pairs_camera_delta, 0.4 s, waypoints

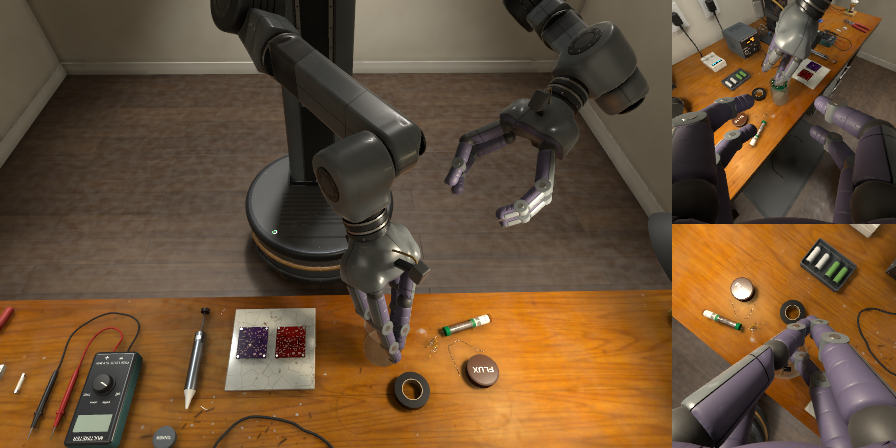R 97 155 638, 30 83 48, -75 51 -42, 0, tips 22 26 173, 22 38 189, -22 9 184, -22 -8 183. L 228 -42 650, -61 78 11, -64 -58 50, 75, tips 22 47 176, 22 -47 176, -22 -47 176, -22 47 176. Camera 1473, 1 -63 -77

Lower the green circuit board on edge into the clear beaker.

R: position x=-1 y=+13 z=+17 rotation rx=-0.1 ry=+0.0 rz=+0.0 thumb thumb_x=+0 thumb_y=+17 thumb_z=-12 index index_x=+0 index_y=-25 index_z=-3 middle middle_x=-1 middle_y=-7 middle_z=-2 ring ring_x=+0 ring_y=+5 ring_z=-2 | L: position x=+0 y=+0 z=+0 grip=-1 thumb thumb_x=+0 thumb_y=+0 thumb_z=+0 index index_x=+0 index_y=+0 index_z=+0 middle middle_x=+0 middle_y=+0 middle_z=+0 ring ring_x=+0 ring_y=+0 ring_z=+0
